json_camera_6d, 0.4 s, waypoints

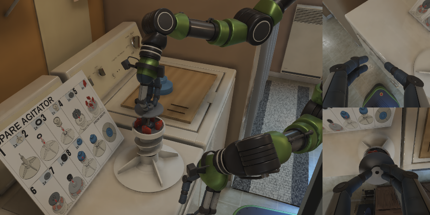R -38 -10 951, -2 83 56, 37 -52 77, 18, tips 0 -18 144, 12 17 146, -12 18 146. L 67 244 785, -47 82 32, -39 -52 76, 36, tips 0 27 146, 12 -26 147, -12 -26 147. Base. Camera 776, 1 -83 -56
{"right": {"position": [-0.038, -0.010, 0.951], "rotation": [-0.931, -0.218, 0.294, 0.365, -0.516, 0.775], "gripper": 0.018, "thumb": [0.000, -0.018, 0.144], "index": [0.012, 0.017, 0.146], "middle": [-0.012, 0.018, 0.146]}, "left": {"position": [0.067, 0.244, 0.785], "rotation": [-0.790, -0.234, -0.567, -0.392, -0.518, 0.761], "gripper": 0.036, "thumb": [0.000, 0.027, 0.146], "index": [0.012, -0.026, 0.147], "middle": [-0.012, -0.026, 0.147]}, "base": [0.000, 0.000, 0.000]}

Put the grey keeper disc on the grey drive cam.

{"right": {"position": [-0.039, -0.001, 0.957], "rotation": [-0.930, -0.223, 0.291, 0.366, -0.518, 0.773], "gripper": 0.003, "thumb": [0.000, -0.010, 0.142], "index": [0.012, 0.012, 0.144], "middle": [-0.012, 0.012, 0.144]}, "left": {"position": [0.067, 0.244, 0.785], "rotation": [-0.790, -0.235, -0.566, -0.392, -0.517, 0.761], "gripper": 0.036, "thumb": [0.000, 0.028, 0.146], "index": [0.012, -0.026, 0.146], "middle": [-0.012, -0.026, 0.146]}, "base": [0.000, 0.000, 0.000]}
